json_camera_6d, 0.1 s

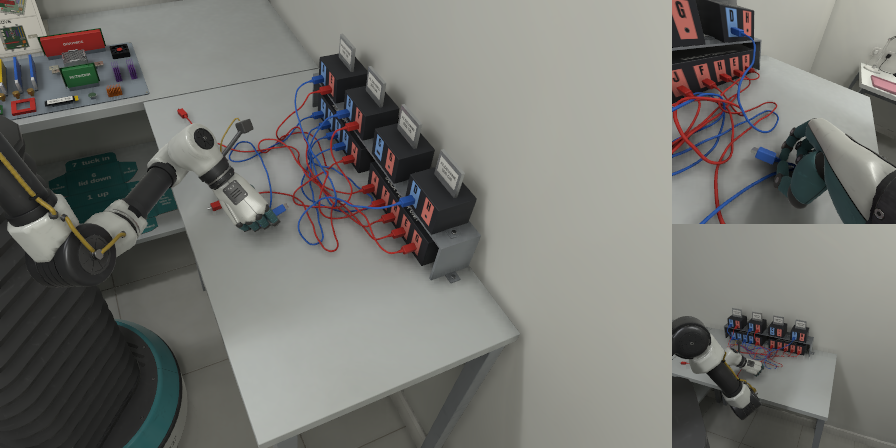R -142 -7 1088, 30 45 84, 59 60 -53, 0, tips 18 37 107, 21 51 109, 6 45 62, -10 43 56, -22 42 51. Base. Camera 825, 6 -66 -75
{"arm": {"position": [-0.142, -0.007, 1.088], "rotation": [0.750, -0.656, 0.089, 0.591, 0.604, -0.534], "gripper": 0.000, "thumb": [0.018, 0.037, 0.107], "index": [0.021, 0.051, 0.109], "middle": [0.006, 0.045, 0.062], "ring": [-0.010, 0.043, 0.056], "little": [-0.022, 0.042, 0.051]}, "base": [0.000, 0.000, 0.000]}

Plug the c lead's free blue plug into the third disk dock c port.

{"arm": {"position": [-0.143, 0.000, 1.097], "rotation": [0.750, -0.655, 0.090, 0.592, 0.604, -0.534], "gripper": 0.000, "thumb": [0.019, 0.043, 0.104], "index": [0.021, 0.045, 0.105], "middle": [0.006, 0.044, 0.063], "ring": [-0.010, 0.044, 0.055], "little": [-0.022, 0.041, 0.051]}, "base": [0.000, 0.000, 0.000]}
